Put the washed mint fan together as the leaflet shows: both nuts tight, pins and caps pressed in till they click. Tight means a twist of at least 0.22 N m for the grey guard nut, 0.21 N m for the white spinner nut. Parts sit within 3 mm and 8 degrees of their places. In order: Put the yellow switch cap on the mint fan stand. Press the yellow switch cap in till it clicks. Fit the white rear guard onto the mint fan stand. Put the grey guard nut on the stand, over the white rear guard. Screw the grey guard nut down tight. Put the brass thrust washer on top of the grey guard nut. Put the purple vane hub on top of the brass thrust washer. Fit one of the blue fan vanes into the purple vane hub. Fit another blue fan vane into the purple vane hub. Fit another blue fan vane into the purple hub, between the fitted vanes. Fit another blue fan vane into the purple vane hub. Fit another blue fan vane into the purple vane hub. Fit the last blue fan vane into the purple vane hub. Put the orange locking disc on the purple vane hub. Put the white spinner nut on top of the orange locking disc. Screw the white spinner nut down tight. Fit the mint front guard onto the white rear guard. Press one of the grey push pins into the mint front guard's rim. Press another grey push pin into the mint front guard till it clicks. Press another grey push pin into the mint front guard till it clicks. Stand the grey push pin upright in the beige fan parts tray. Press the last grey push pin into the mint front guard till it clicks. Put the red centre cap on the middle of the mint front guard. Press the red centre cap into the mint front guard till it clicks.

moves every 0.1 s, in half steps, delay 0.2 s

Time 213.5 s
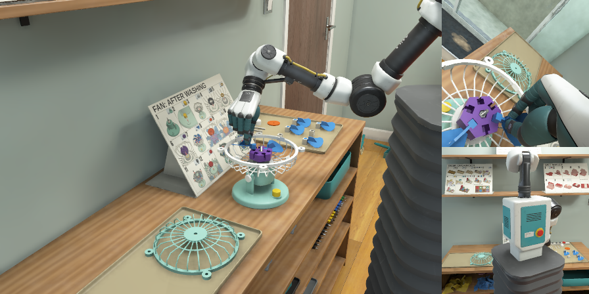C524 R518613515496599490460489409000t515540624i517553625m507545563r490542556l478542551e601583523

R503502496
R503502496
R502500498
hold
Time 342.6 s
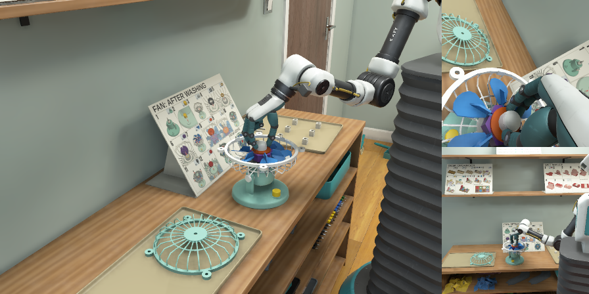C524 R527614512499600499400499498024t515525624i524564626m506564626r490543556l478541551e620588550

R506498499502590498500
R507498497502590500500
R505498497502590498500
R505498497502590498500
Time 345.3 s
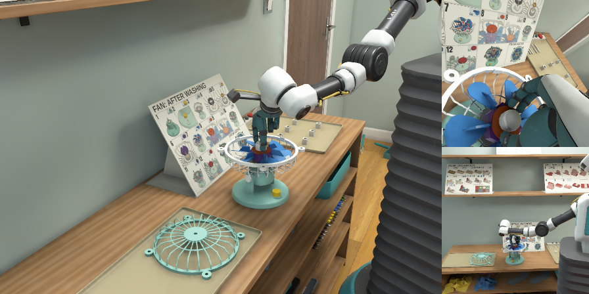C524 R528614512500600500481500598037t515521624i524573625m506573625r490540565l478540558e602565527

R504496501500394500500l501500501
R502496500502388500500
R502496500502386502500
R502496500500386502500
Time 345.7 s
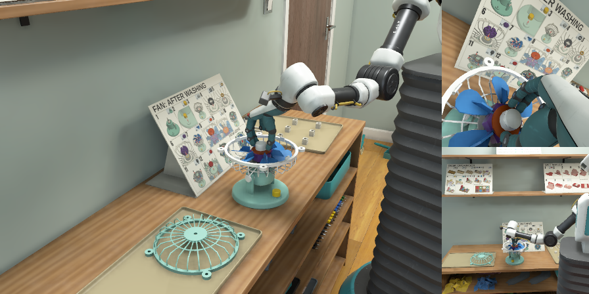C524 R528614512500600501414500551037t515521624i524573625m506572625r490540566l479539559e616581538

R502496498500386500500
R502496498500386500500
R502496498498388500500
R502496498498386500500
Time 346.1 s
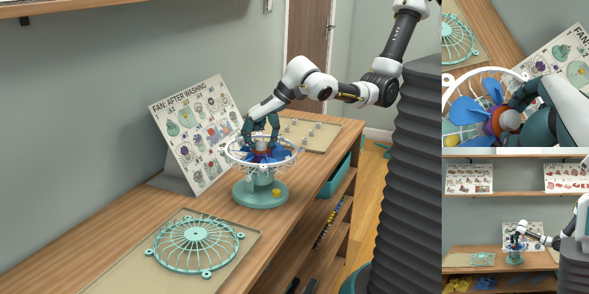C524 R528614512499600501404500472037t515521624i524573625m506572625r490540566l479539559e619588553

R504498499498386500500
R504496499498386498500
R502496498498386498500
R502494498498386498500
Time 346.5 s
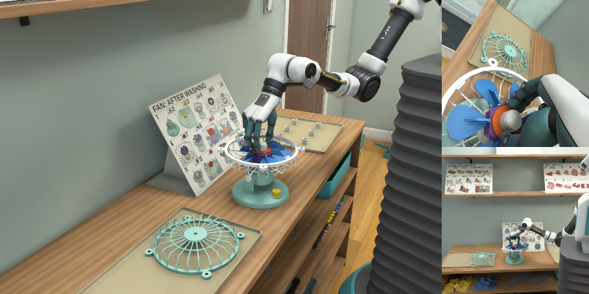C524 R528614512499600501446500416037t515521624i524573625m506572625r490540566l479539559e608585568

R502494498498386498500
R502494498498392498500
R502494500500404498500
R502494500500414498500
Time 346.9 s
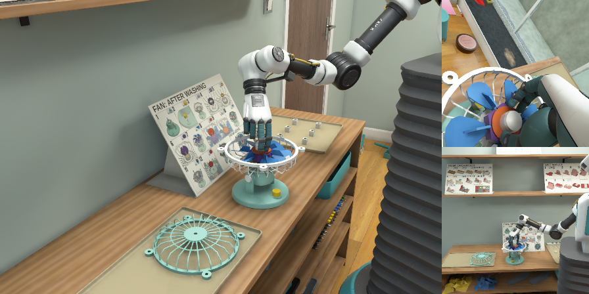C524 R528614512499600500532500405037t515521624i524573625m506572625r490540566l479539559e593573564

R504492501500430498500
R506492499500446498500
R506494501500468500500
hold
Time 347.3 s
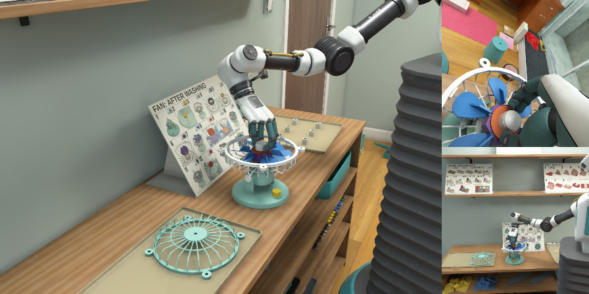C524 R528614512500600500569500427037t515521624i524573625m506572625r490540566l479539559e584559551

R504496501
hold
hold
Rt500505500i500495500m500495500
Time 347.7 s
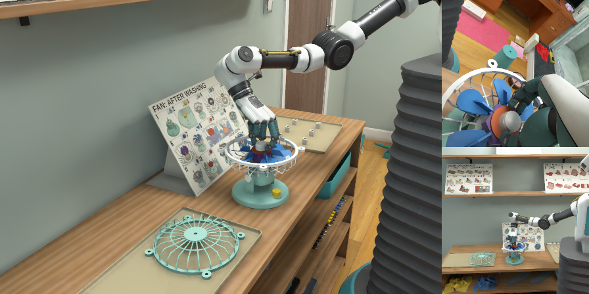C524 R528614512500600500573500431037t515521624i524573625m506572625r490540566l479539559e583557549

hold
Rt500501500i500495500m500495500
Rt500499500i500495500m500495500
Ri500495500m500495500
Ri500495500m500495500
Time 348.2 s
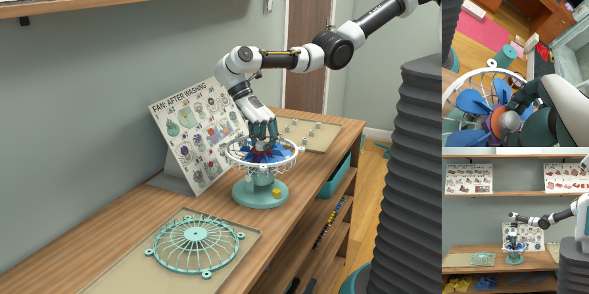C524 R528614512500600500572500431029t515523625i524567625m506567625r490540566l479539559e583557549

Rt500502500i499499500m500499500
Rt500508499i499498499m500498499r500500499
Rt501514497i499496498m500496498r500500497l500500497
Rt501516496i499493498m500494497
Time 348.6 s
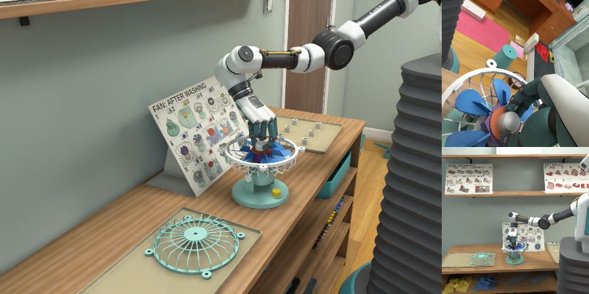C524 R528614512500600500573500431027t515522625i524564626m506564626r490540566l479539559e583557549

R504496501500502500500r500500497
R502496500500518500500t501515497i499492498m500492497r500500497l501501498
R502496500500542500500l501501498
R502496500500566502500r500500497l500501498
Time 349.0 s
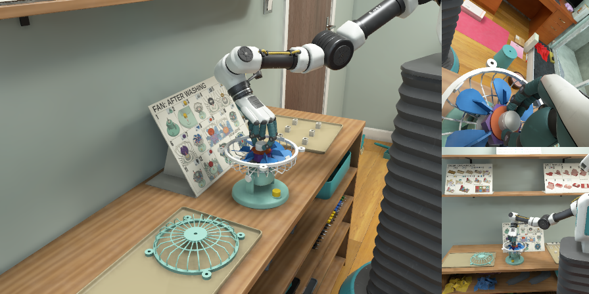C524 R528614512500600500571500430024t515524624i524564625m506564625r490540563l479540556e583558550

R502496500500580502500
R502496500500588500500r500501497l500500498
R502496500500590500500
R502496500500590500500t503514497r500501498l500501498
